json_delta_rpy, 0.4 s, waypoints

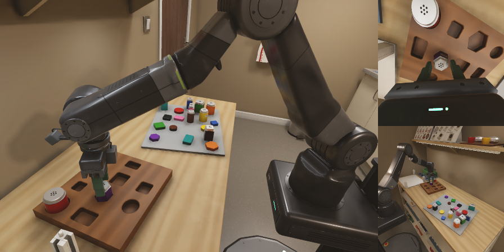R 656 185 75, 0 0 -100, 36 -93 0, 47. Camera 384 537 497, 13 -86 -50, -98 -20 8

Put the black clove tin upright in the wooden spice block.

{"arm": {"position": {"x": -26.3, "y": -45.1, "z": 45.1}, "rotation": {"roll": 0.0, "pitch": 0.0, "yaw": -0.9}, "grip": 0.49}}
